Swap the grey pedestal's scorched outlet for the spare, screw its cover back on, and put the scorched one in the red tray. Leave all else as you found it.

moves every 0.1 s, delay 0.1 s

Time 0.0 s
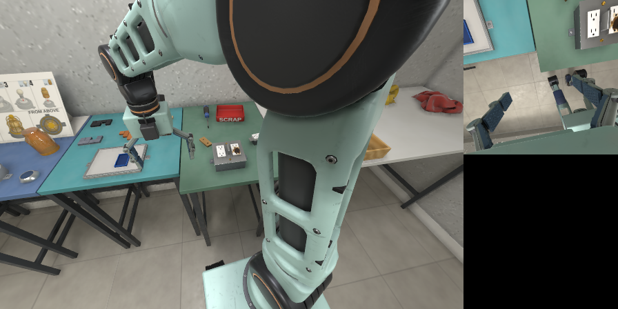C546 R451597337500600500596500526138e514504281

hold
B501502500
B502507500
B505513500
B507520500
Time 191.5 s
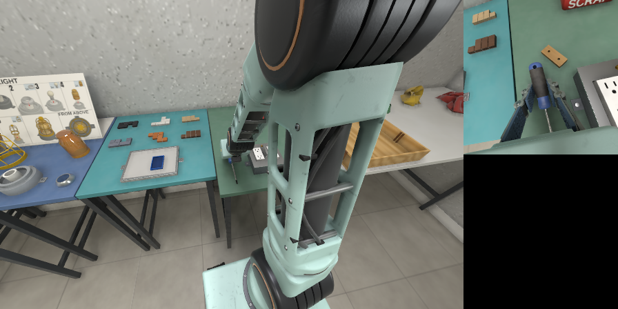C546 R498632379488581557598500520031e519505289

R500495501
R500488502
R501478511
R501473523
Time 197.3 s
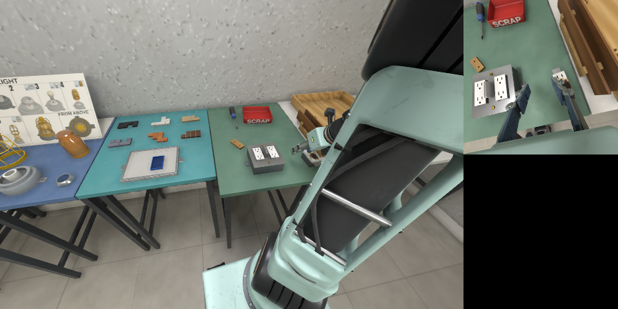C546 R571618372491584553598500517056e536504281

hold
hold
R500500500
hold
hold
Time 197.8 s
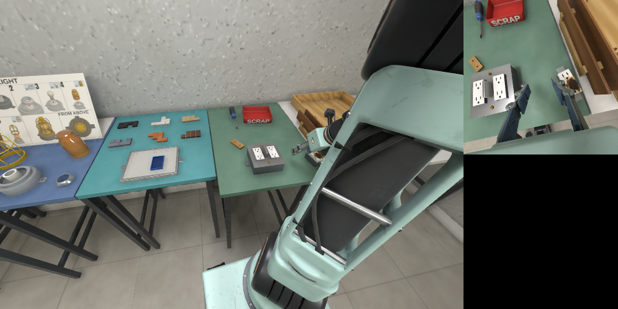C546 R572618372491585553598500517056e536504281

R503496500500499500500
R509493501499497500500
R520493502499494500500
R529496504500491500500
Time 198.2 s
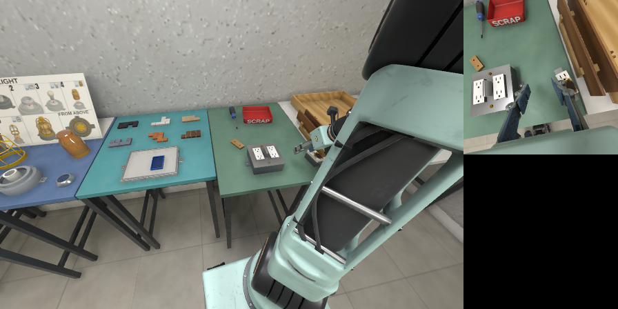C546 R574616372489585552598500521056e537504282

R534499505500489500500
R533503504500489500500
R524506502501492500500
R513507501501496500500
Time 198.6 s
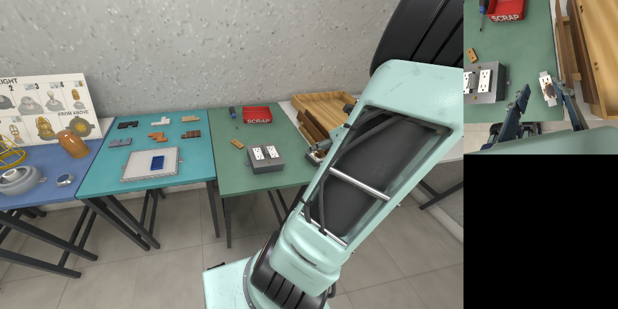C546 R588616374481585549594500535056e545507290

hold
R501501501
R500500500
hold
hold
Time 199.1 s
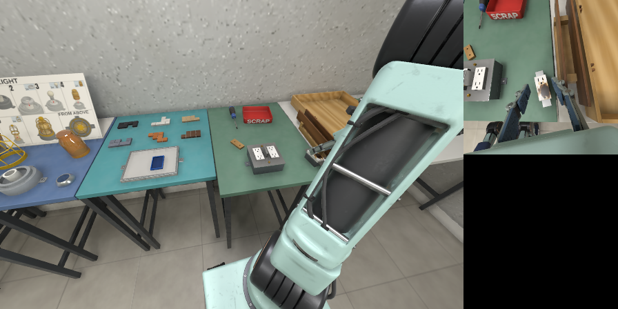C546 R590618374480585549593500537056e549509293

hold
hold
R500507500
R500514500
R500519500
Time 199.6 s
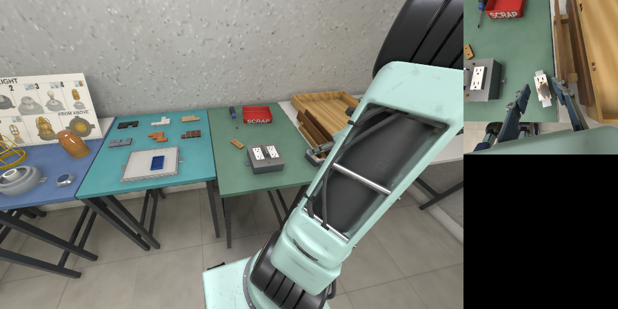C546 R590620374480585549593500537056e549509294

R500519500
R501518500
R500515500
R500509499
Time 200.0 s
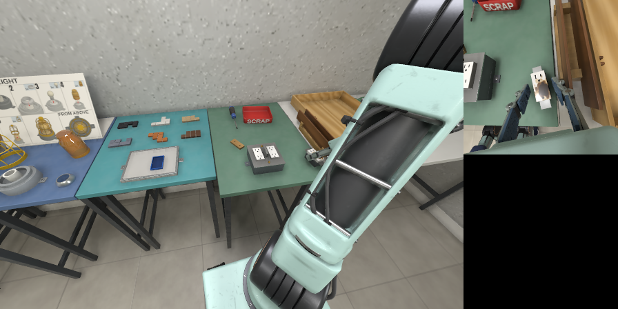C546 R590628374480585549593500537056e552511297

hold
hold
R500500500500500500460
R500500500500500500460
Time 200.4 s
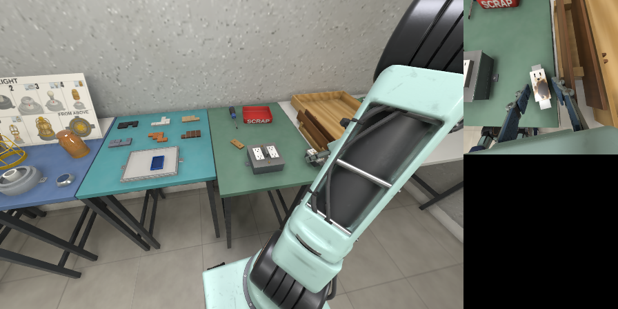C546 R590629374480585549593500537056e553512298

R500500500500500500460
R500500500500500500460
R499500500500500500490
R499500500500500500490
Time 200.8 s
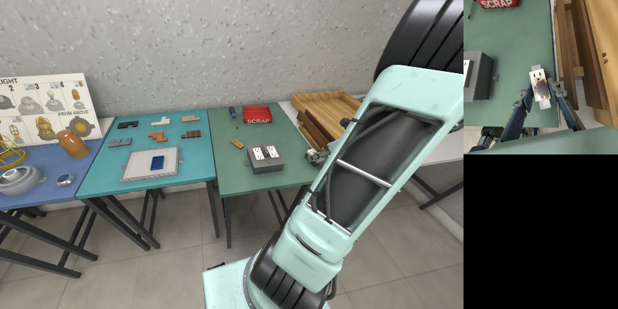C546 R590629374480585550593500537036e553512298

R500500500500500500490
hold
hold
hold
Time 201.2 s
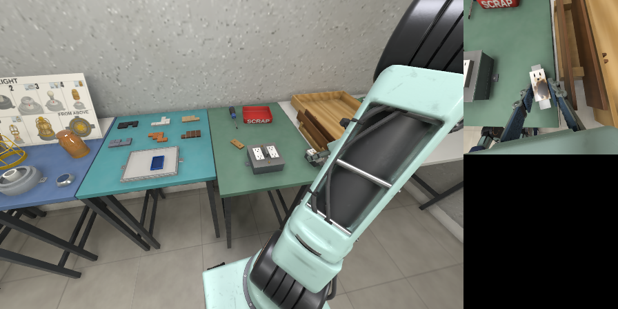C546 R590629374480585550593500537036e553512298

hold
hold
hold
hold
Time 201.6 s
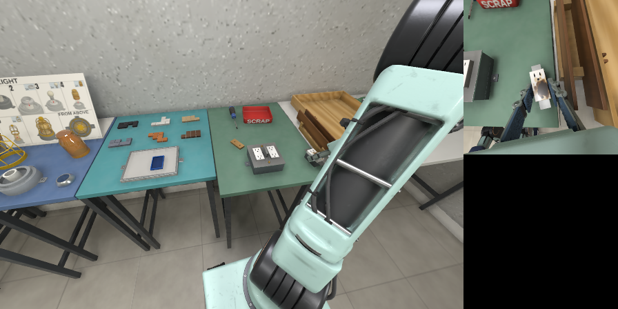C546 R590629374480585550593500537036e553512298

R499494501
R497489505
R489487517500502500500
R481489531499503500500
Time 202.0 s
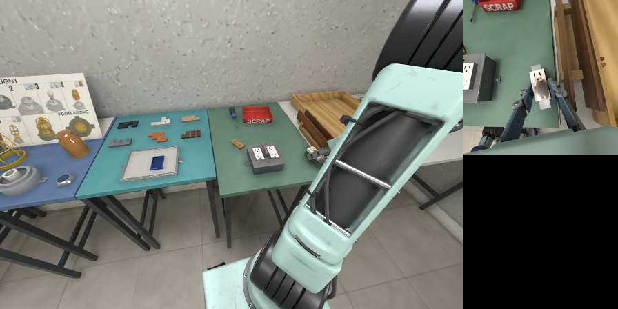C546 R589626376481585550593500537036e552511297

R474490543499504500500
R470490549500505500500
R468491551501506499500
R467491553501507499500
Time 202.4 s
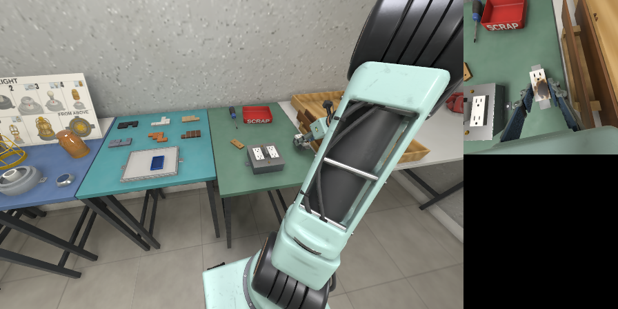C546 R577622394484585549595500531036e547512301

R467491553501507500500e480508523
R468492551501507500500
R467492552501508500500
R468493552501508500500
